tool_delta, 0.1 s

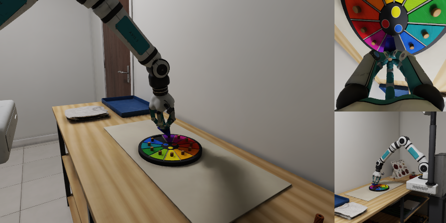R -3 297 812, 12 97 22, -82 -3 57, 7, tips 0 -13 147, 11 -4 147, 6 9 147, -7 9 147, -12 -4 147. Base. Camera 386, 1 28 96, 100 -3 0

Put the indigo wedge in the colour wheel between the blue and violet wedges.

R504521513491516481493t500507497i490503494m495492495r506492494l507502496 B500500500
